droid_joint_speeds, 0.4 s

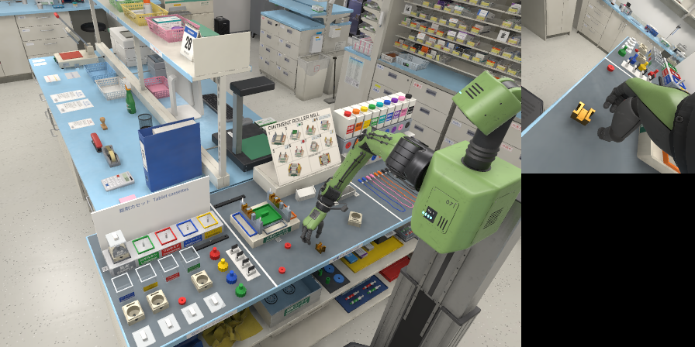R joints -60 52 78 19 49, 88 -470 40, -4 5 -100, 99 10 -4, 40, tips 15 19 124, 24 74 125, 6 74 125, -10 40 66. Torso joints 937. Base. Camera 933 371 1209, -45 -68 -58, -85 52 5

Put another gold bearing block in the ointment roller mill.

[-0.01, -0.02, 0.04, -0.02, -0.02, 0.58, 0.000, 0.000, 0.000, 0.000, 0.000, 0.000, 0.000, 0.000, 0.000, 0.000, 0.000, 0.000, 0.000, 0.000, 0.000, 0.000]
